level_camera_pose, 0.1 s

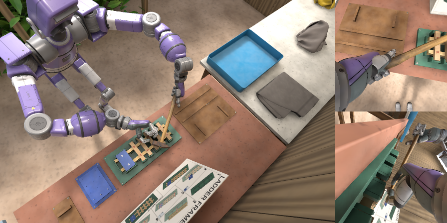R -3 903 266, 58 15 -80, 81 -2 59, 7, tips 17 31 107, 18 63 108, 7 43 74, -10 40 66. L 73 922 519, -68 73 -11, -73 -64 25, 0, tips 64 -96 79, 22 -38 63, 6 -41 52, -12 -41 47. Base. Camera 1770, 7 90 42, 100 -8 0
R499726317558515420581498559007t500500500i500500500m500500500r500500500 L518731380432573489427436525000t500500500i500500500m500500500r500500500 B500500500

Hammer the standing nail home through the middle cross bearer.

R498718314556518419581508558007i499500500m500500499r500501500 L518730380433573488427437526000t500501501i500499496m500496500r500499499
